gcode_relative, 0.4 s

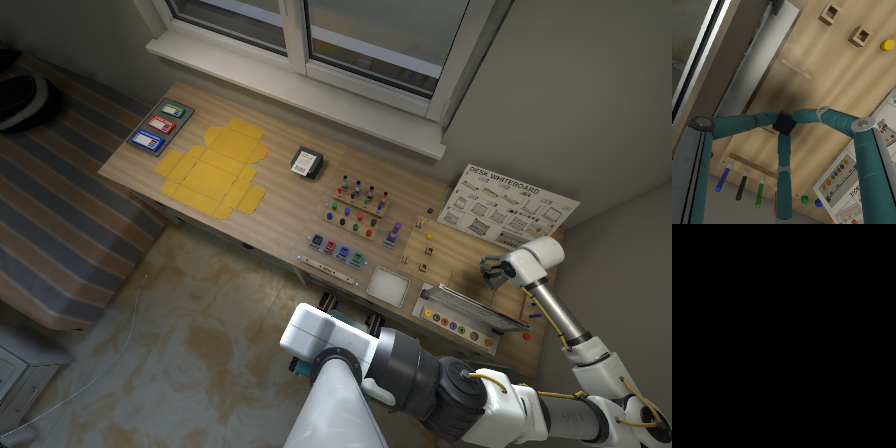R 434 -375 221, 1 0 -100, 100 2 1, 19, tips 0 -14 200, 14 9 200, -15 9 201. Base. Camera 26 13 1254, 33 16 -93, 42 -91 -1

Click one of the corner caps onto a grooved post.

G91 G1 X-56.8 Y-83.3 Z33.9 A0.0 B0.0 C0.0 S4.7
